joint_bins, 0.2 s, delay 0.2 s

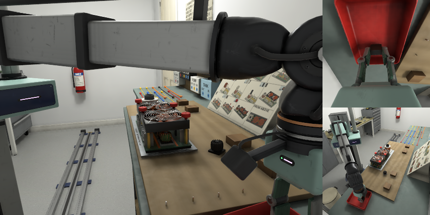R joints -11 85 165 165 0 -85 135, 823 146 44, 0 0 -100, -83 56 0, 31. Torso joints 699. Base. Camera 829 -141 276, -58 78 -24, 81 59 -3

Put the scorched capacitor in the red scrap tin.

128 128 128 128 128 128 128 116 128 128 128 128
